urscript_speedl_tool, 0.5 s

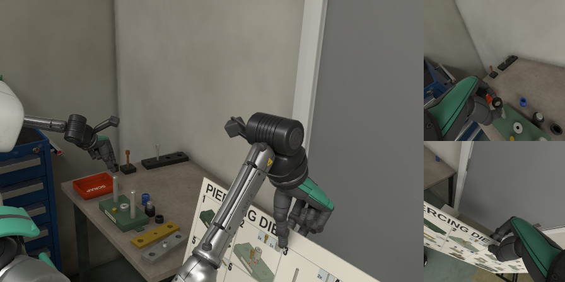R 144 504 726, -14 98 -12, 79 18 59, 0, tips 15 39 124, 24 49 125, 6 52 124, -10 43 56, -22 42 51. L -272 753 1443, 36 93 8, 10 5 -99, 12, tips 15 -29 124, 16 -66 126, 7 -45 63, -10 -43 56, -22 -42 51. Base. Camera 907, 2 42 91, 100 -4 0

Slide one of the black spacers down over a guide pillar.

speedl(in_tool([0.000, 0.000, 0.000, 0.00, 0.00, 0.00]), a=5) # right
rq_move(255) # right
set_thumb([0.000, 0.000, 0.000]) # right
set_index([0.000, 0.000, 0.000]) # right
set_middle([0.000, 0.000, 0.000]) # right
set_ring([0.000, 0.000, 0.000]) # right
set_little([0.000, 0.000, 0.000]) # right
speedl(in_tool([-0.016, 0.000, 0.044, -0.02, 0.02, -0.01]), a=5) # left
rq_move(255) # left
set_thumb([0.000, 0.000, 0.000]) # left
set_index([0.000, 0.000, 0.000]) # left
set_middle([0.000, 0.000, 0.000]) # left
set_ring([0.000, 0.000, 0.000]) # left
set_little([0.000, 0.000, 0.000]) # left
set_base([0.000, 0.000, 0.000])
